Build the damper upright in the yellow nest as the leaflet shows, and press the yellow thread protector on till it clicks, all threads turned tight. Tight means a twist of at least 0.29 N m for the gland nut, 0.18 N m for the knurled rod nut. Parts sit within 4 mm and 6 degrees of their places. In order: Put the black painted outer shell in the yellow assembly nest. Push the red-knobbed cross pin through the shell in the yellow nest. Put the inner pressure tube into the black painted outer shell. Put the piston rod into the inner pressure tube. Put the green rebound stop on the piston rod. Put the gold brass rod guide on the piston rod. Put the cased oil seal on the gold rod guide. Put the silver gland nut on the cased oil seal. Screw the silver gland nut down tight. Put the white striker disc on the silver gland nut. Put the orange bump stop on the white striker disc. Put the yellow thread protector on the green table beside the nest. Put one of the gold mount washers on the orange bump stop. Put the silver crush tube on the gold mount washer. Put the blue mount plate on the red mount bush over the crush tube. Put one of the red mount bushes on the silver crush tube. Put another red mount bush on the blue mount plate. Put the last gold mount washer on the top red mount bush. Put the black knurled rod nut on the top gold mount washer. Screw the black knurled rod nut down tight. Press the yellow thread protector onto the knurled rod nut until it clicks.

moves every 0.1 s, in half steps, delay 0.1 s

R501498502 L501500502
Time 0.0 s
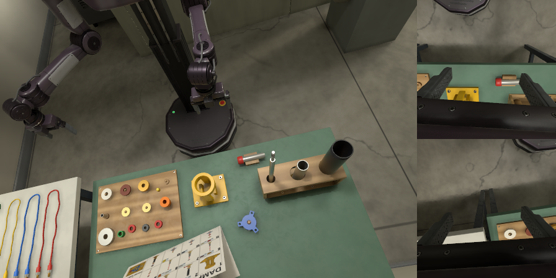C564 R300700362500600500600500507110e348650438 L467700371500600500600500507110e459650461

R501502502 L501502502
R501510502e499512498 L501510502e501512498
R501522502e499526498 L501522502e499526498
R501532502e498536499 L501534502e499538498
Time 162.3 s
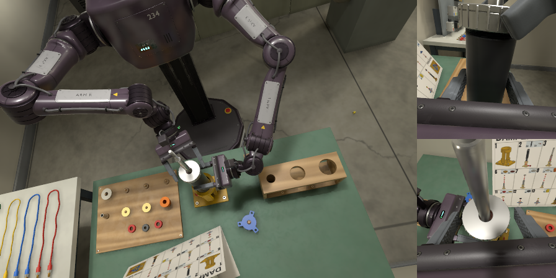C564 R449684304536568435413500451088e356603337 L445704305402510485485500599060e526651386

R504494507501412498500
R504494507499402498500e431530524
R502496507499394498500e465552507
R498498506501392498500e508548488
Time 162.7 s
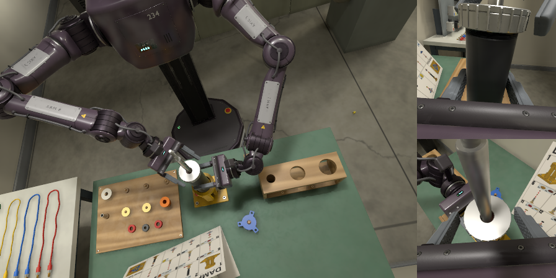C564 R450684305567568470459500409088e336605344 L445704305402510485485501599060e526651386

R498498508501392498500
R499498510501394498500
R500496508502398501500
R498496508502402501500
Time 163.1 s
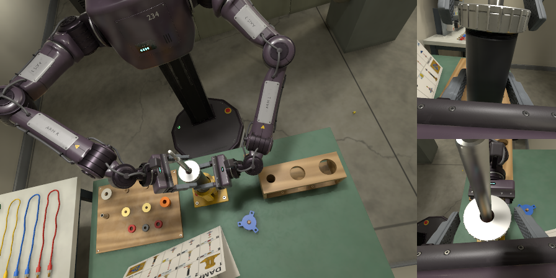C564 R450684306569567528538500408088e346609339 L445704305402510485485500599060e526651386

R498494506501412498500
R496494505498424499472
R496494507498450499500
R496496505500482500500
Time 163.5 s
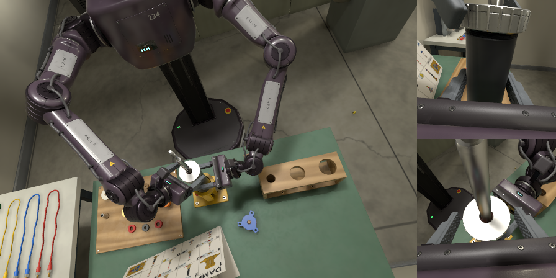C564 R449684307537567565587500451088e380606336 L445704305402510485485500599060e526651386

R495502503500522500500
R499502502500556500500
R500500500500580500500
R500500500500592500500e337520510
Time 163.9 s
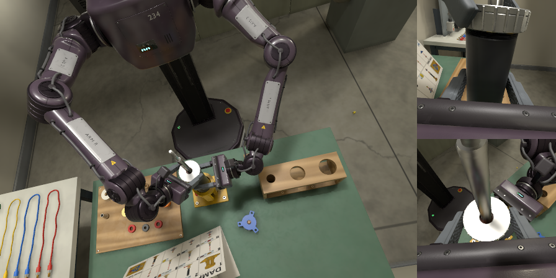C564 R450683307544567560581500441072e374605335 L445704305402510485485500599060e526651386

R501500498500598500500
R501500496500602500500
R499498496501606498500
R497498495501606498500
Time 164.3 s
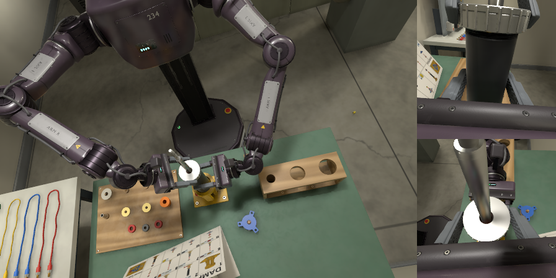C564 R450684306572568515521499402072e341611340 L445704305402511485485501599060e526651386

R497498495502604499500
R497500497502604501500
R494500498502596501500
R496500499500582500500
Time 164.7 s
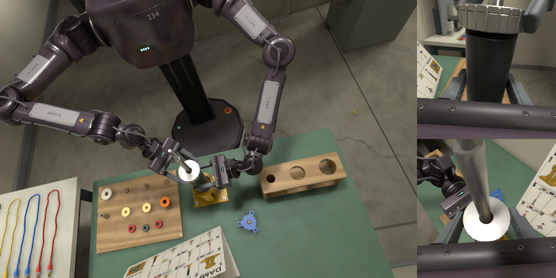C564 R450684305561567459445500417072e335615343 L445704305402511485485501599060e526651386

R496500501500570500500
R496500501498566499500
R496500501498560499500
R499500504500554500500e633480492
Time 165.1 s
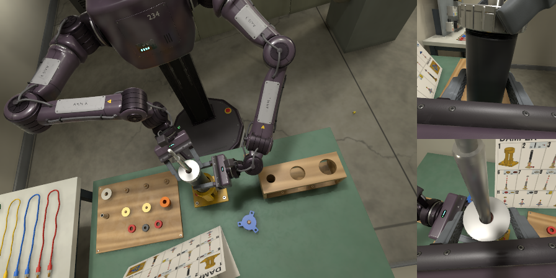C564 R449684304530567433409500459072e357616335 L445704305402510485485501599060e526651386

R497498503500544500516e618432509
R495498503498528499500e575442513
R495498503498512499500
hold
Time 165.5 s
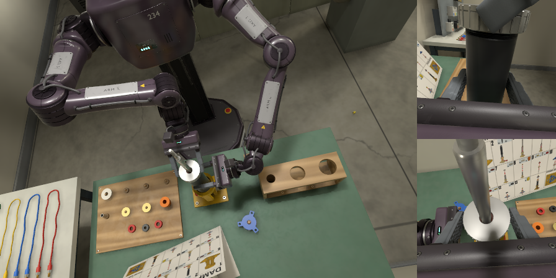C564 R449684304509567426401500488072e379607335 L445704305402510485485501599060e526651386

hold
hold
hold
hold
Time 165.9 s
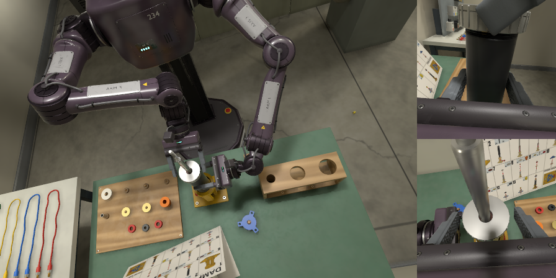C564 R448684304507567426400500491088e380607336 L445704305402510485485500599060e526651386

hold
R499500502500470500500e446478499
R501500502502440501500
R497498503502430501500
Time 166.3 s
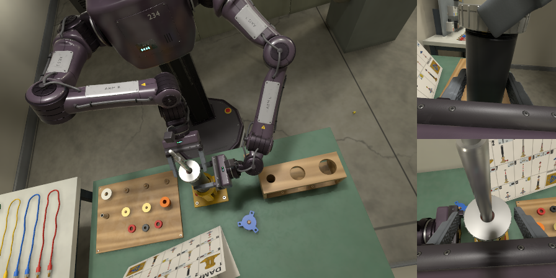C564 R449684304513567427402500482088e376605336 L446704305402510485485500599060e526651386

R498496506500430500500
R502496507499428498500e382498529
R507496506501418498500
R505494505501408498500
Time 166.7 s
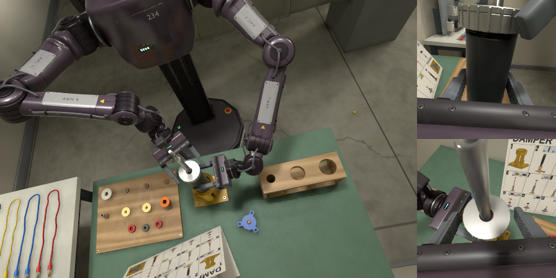C564 R449684305547568444423500436088e348603339 L445704305402510485485500599060e526651386

R502494507499400498500e441540518
R500496506499392498500e477558500
R498500508501392498500e531538480
R498500508502394499500e583504463
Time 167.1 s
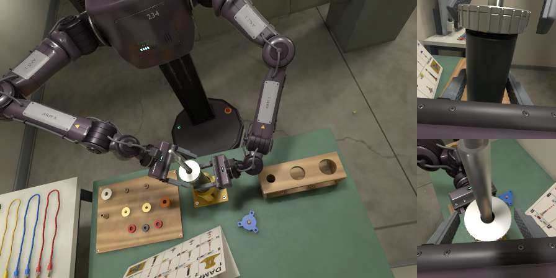C564 R450684306573568490487499401088e335610343 L445704305402510485485500599060e526651386

R499498510502396499500e626480459
R497496510501398498500
R496496507500404500500
R496494505500416500500
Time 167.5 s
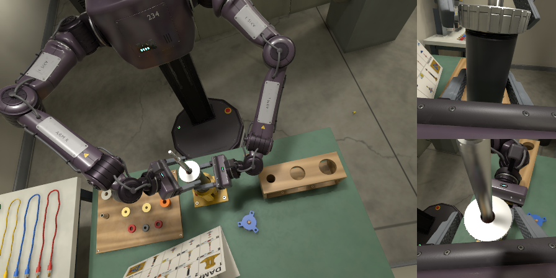C564 R449684307559567546561500421088e358607336 L445704305402510485485500599060e526651386

R496494505500436500472
R496496505500464500500
R496498505500496500500
R497500503500536500500
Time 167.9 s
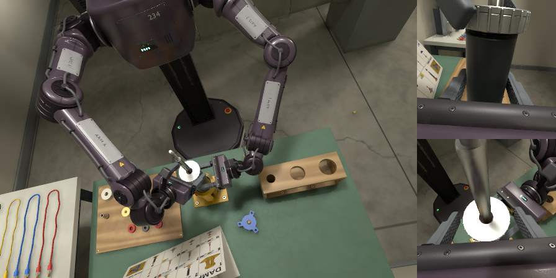C564 R449683307531567568591500458087e384607336 L445704305402510485485500599060e526651386

R498502499498566499500
R498502499500586500500
R501502498500596500500e335528515
R499500496500602500500
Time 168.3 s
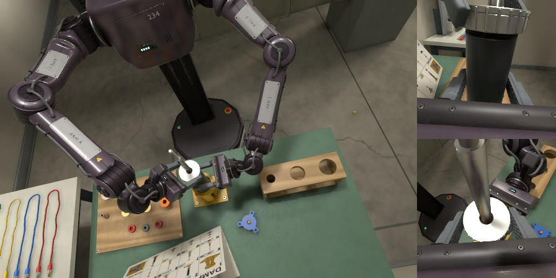C564 R450684307552567553572500431070e361606336 L445704305402510485485501599060e526651386

R499500496500604500500
R497500495500604500500
R497500495502604499500
R495500496502604501500
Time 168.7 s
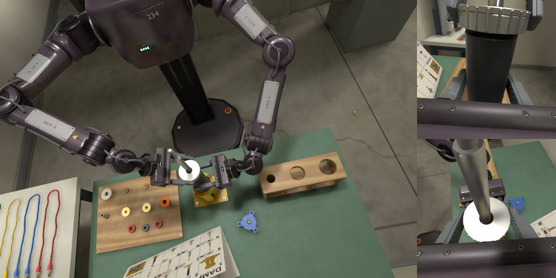C564 R451684306574567495493499400070e335613343 L445704305402510485485501599060e526651386

R494502498502604501500
R494500498500592500500
R494500500500576500500
R494502500500568500500
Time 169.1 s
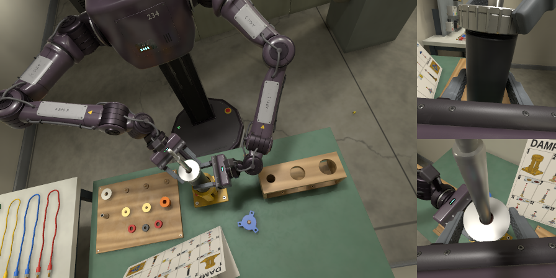C564 R450684304550567446427500432070e341615340 L445704305402510485485501599060e526651386

R495500503500564500500
R495500503500556500500e628504481
R498500506500550500517e629458499
R496500505498538499500e605434511
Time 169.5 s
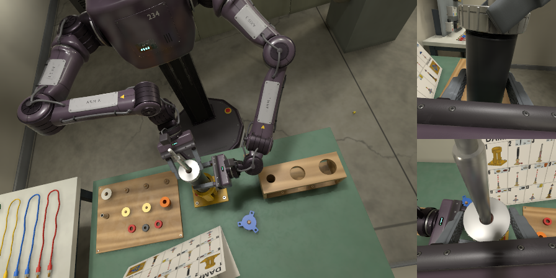C564 R449684304520567429404500473070e366616334 L445704305402510486486501599060e526651386

R496498505498520501500e557452512
R497500503500488500500e486468504
R499500504502452501500
R498498501502434501500e363486505
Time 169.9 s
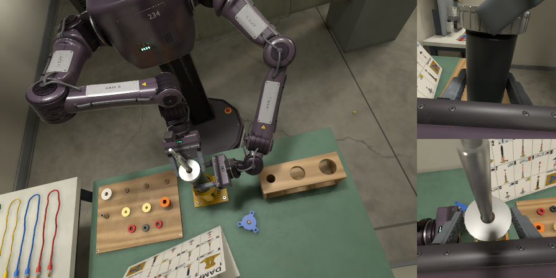C564 R449684304511567427401500485084e378605336 L445704305402510485485501599060e526651386

R497496503500430500500
R502496507498428499500
R504496507501422498500
R505496505501412498500e410508532
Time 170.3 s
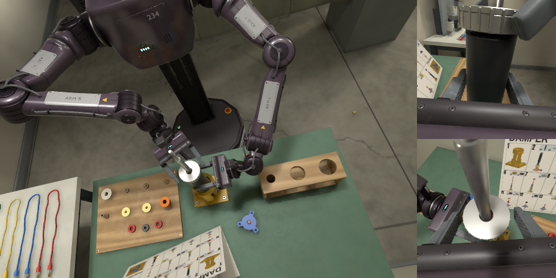C564 R449684305545568442421499439087e349603339 L445704305402510485485500599060e526651386

R503494505499402498500e435526523
R502494507499394498500e467550505
R498498506501392498500e513546485
R498500508502394499500
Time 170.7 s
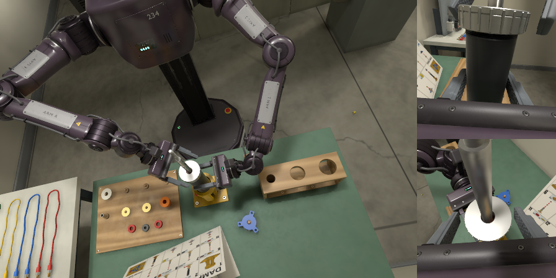C564 R450684306572568486481499402087e335609344 L445704305402510485485500599060e526651386

R499500510502394499500
R497498510502398499500
R496496507500402500500
R496496505500412500500
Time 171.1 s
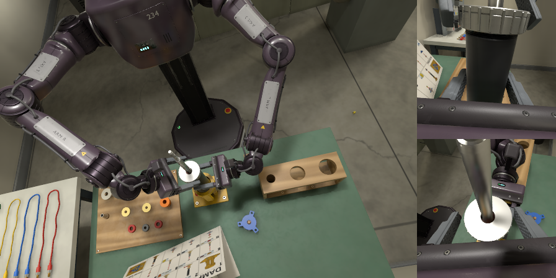C564 R449684307561567542557500418087e356607336 L445704305402510485485500599060e526651386

R499494504500428500472
R496496505500456500500
R496496505498480499500
hold
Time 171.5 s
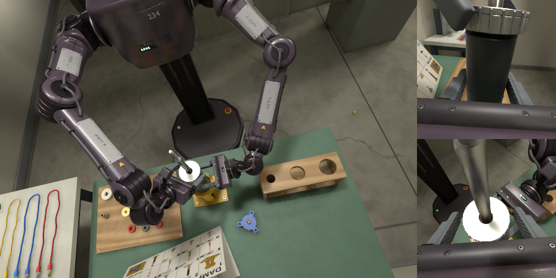C564 R450684307532567568590500457087e384607336 L446704305402510485485500599060e526651386

hold
hold
hold
hold
R498502501500530500500
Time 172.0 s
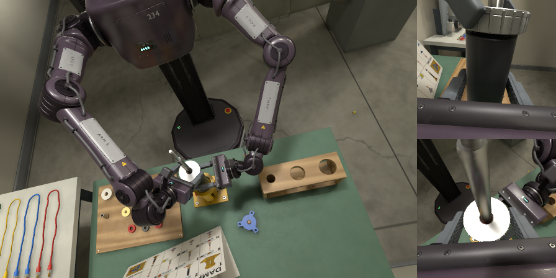C564 R449683307530567568592500460072e386607337 L446704305402510485485500599060e526651386

R499502502500562500500
R499504502500584500500
R500502500500594500500e335526511
R501502498500598500500
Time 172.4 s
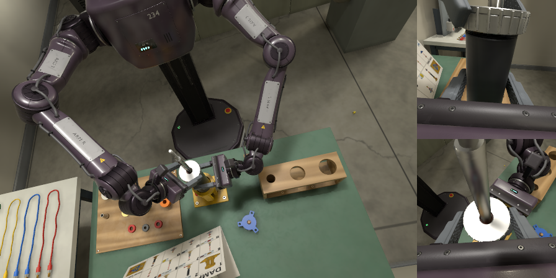C564 R450684307554567551569500427072e364606335 L445704305402510485485501599060e526651386

R499502496500602500500
R499500496501604498500
R497500497501606498500e445520526
R497500497502604499500
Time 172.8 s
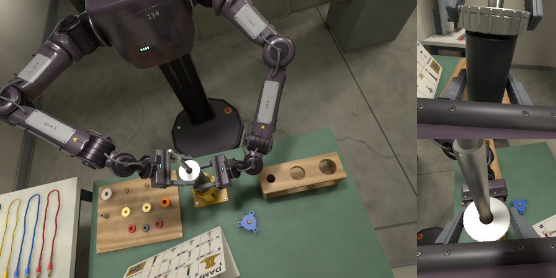C564 R450684306574567499499499400072e335613343 L445704305402510485485501599060e526651386

R497502497502604501500
R496502499502596501500e565514469
R496502501500580500500
R496502501500568500500
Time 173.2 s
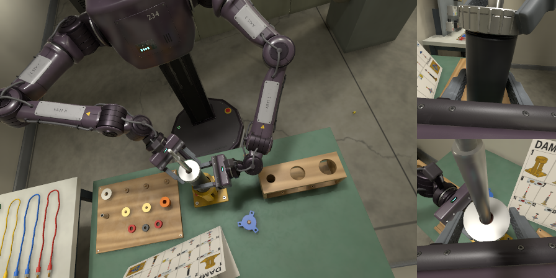C564 R450684304553567448430500429072e339615341 L445704305402510485485501599060e526651386

R495502503500564500500
R495502503500558500500e629508477
R498502506499552502500e637472493
R496500505499542502516e618432509
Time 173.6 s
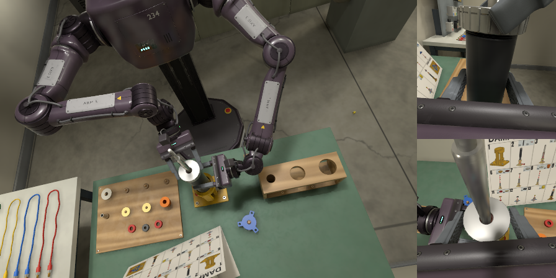C564 R449684304523567429405501470072e364617334 L445704305402510485485501599060e526651386

R495500503499526502500e573444513
R497500503500498500500e510464507
R499500504502462501500e429472501
R499500504501438502500
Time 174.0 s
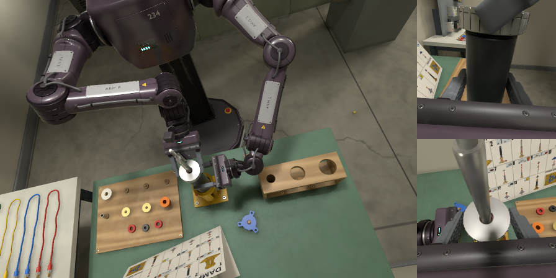C564 R449684304510567426401501487078e378606336 L445704305402510485485501599060e526651386

R497498503500430500500
R500496506501428498500
R504494507501424498500e385500532
R505496505499414498500
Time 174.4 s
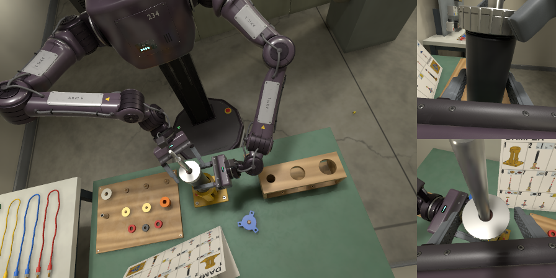C564 R449685304543568440419500442088e351604338 L445704305402510485485500599060e526651386

R505494505499404498500e426524527
R502494507499396498500e459542511
R500496508501392498500e498552491
R498500508501392498500
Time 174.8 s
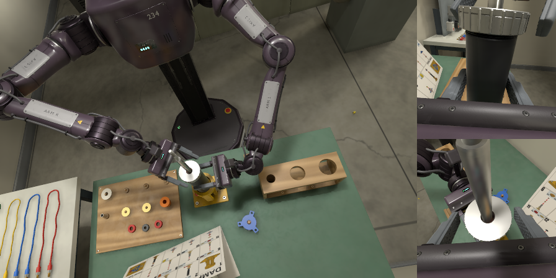C564 R450684306571568481475500403088e335608344 L445704305402510485485501599060e526651386

R499500510501394498500
R499498510500396500500
R498496508502400501500
R496494505502410501500
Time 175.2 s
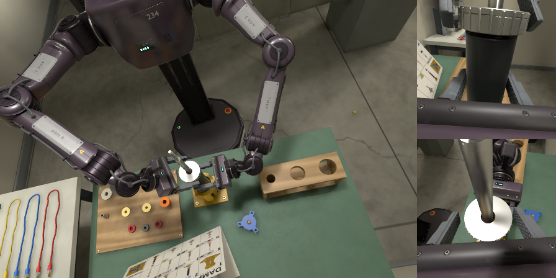C564 R450685307563567539552500415088e353608337 L445704305402510485485500599060e526651386

R496494505500422500472
R496494505498446499500
R498496506500476500500
R496500505500514500500
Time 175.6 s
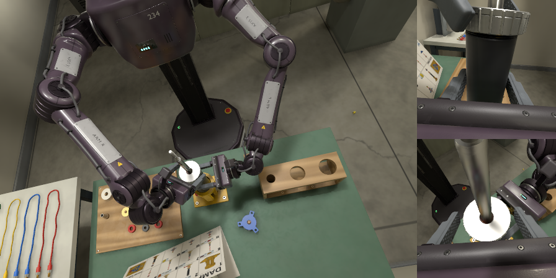C564 R449684307532567567590500457088e384606336 L446704305402510485485500599060e526651386

R497502503500548500500
R498500499500576500500
R499500498500592500500e334518507
R499498498500598500500
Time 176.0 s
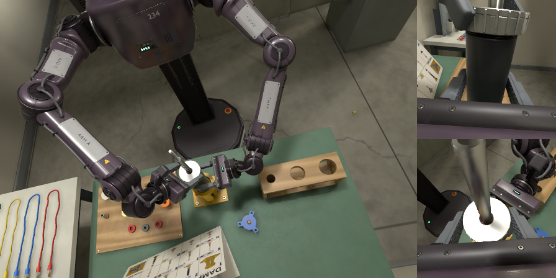C564 R450684307551567554573500432070e367606335 L445704305402510485485500599060e526651386

R499498496500602500500
R497498495500604500500
R497496495502604499500
R497496497502604499500
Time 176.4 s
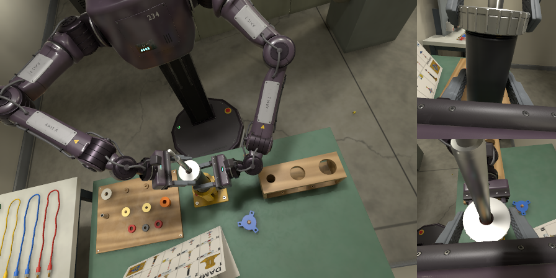C564 R451684306574567503505499400070e337612342 L445704305402510485485501599060e526651386

R494498498502604499500e517502490
R494498500502600501500e558502471
R494498500502584501500
R493498502500572500500
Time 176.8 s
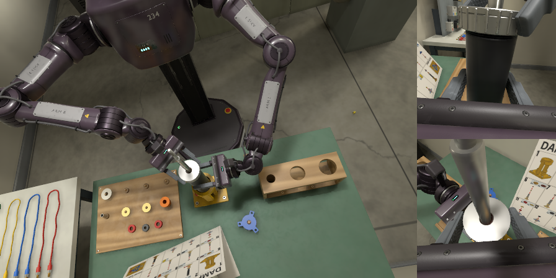C564 R450684305559567456440500420070e338615341 L445704305402510485485501599060e526651386

R495498503500566500500
R495498503498560499500
R498498506498554501500e632494490
R498498508499546502517e627442505
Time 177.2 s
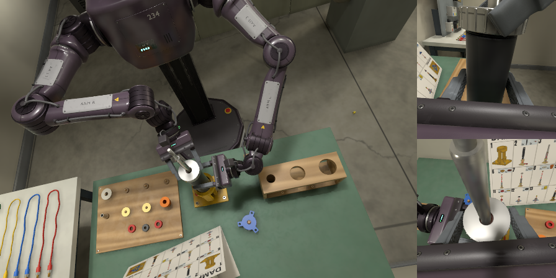C564 R449684304525567430406501467070e362617334 L445704305402510486486501599060e526651386

R498496506499532502500e590434513
R496496505498516501500
hold
hold
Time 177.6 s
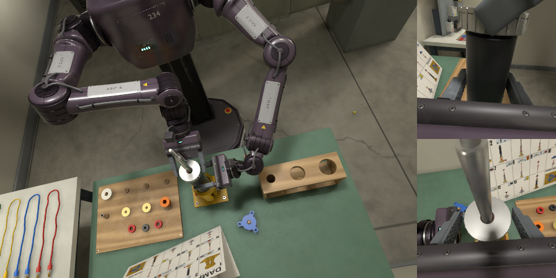C564 R449684304507567426400500491087e380607336 L446704305402510485485501599060e526651386

hold
hold
hold
hold
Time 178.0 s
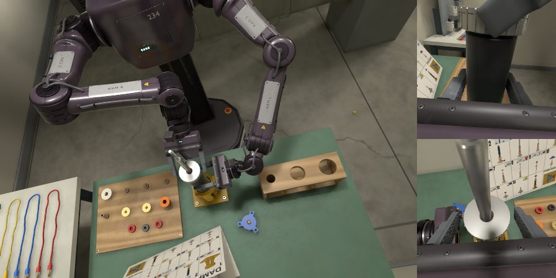C564 R449684304507567426400500491087e381607336 L446704305402510485485500599060e526651386

R496498501500496500500e492492500
R498500501502470501500e442478498
R499500502502444501500
R499498504501432498500e354488508
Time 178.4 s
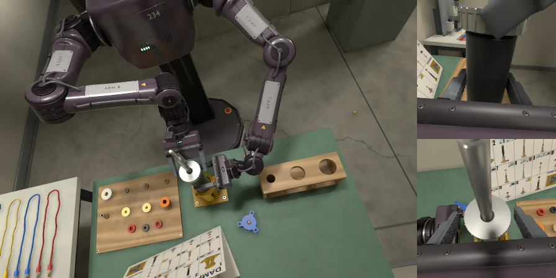C564 R449684304513567427402499482087e376605336 L446704305402510485485500599060e526651386

R499496504501428498500
R502496507501426498500
R504496507501418498500
R505494505499408498500
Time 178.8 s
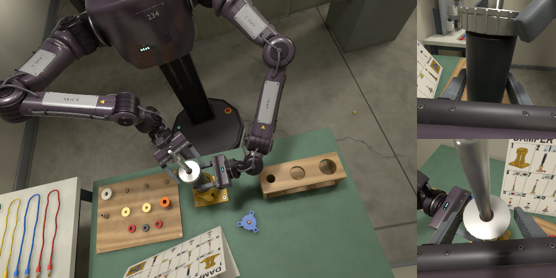C564 R449685304543568441420500441087e347603339 L445704305402510485485500599060e526651386

R503494505499402498500e441544518
R500496506501398498500e475558501
R498500508501396498500
R498498508501394498500
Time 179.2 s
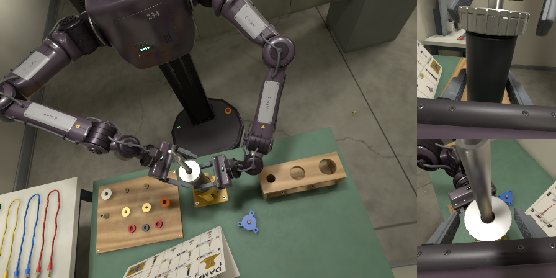C564 R450684306573568489486500401087e335611343 L445704305402510485485500599060e526651386

R500498508501396498500
R499498510502398499500
R497496510502404501500
R496494505500416500500
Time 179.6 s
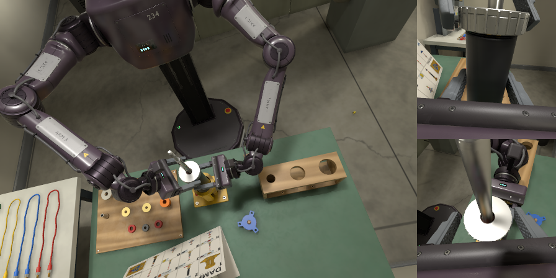C564 R450685307559567545560500420087e358607336 L445704305402510485485500599060e526651386

R496494505498432499472
R496496507498460499500
R495498505499494502500
R495500503500534500500
